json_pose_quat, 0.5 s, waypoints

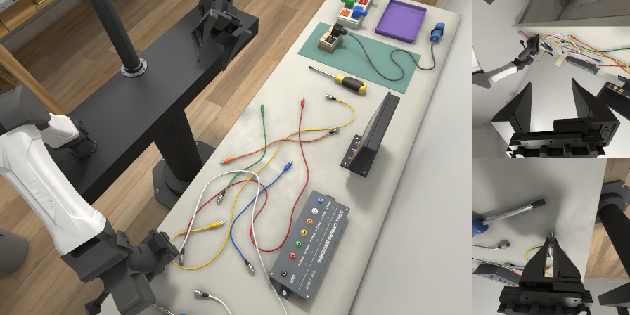R 437 -416 817, 15 32 -94, -96 27 -6, 10. L 250 65 982, 53 -79 -31, 53 60 -60, 75. Camera 653 -348 1511, -30 36 -88, 81 58 -4
{"right": {"position": [0.437, -0.416, 0.817], "rotation": [0.157, -0.600, 0.780, 0.083], "gripper": 0.010}, "left": {"position": [0.250, 0.065, 0.982], "rotation": [0.395, 0.118, 0.802, -0.433], "gripper": 0.075}}

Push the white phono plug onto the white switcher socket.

{"right": {"position": [0.444, -0.418, 0.815], "rotation": [0.166, -0.605, 0.775, 0.072], "gripper": 0.026}}
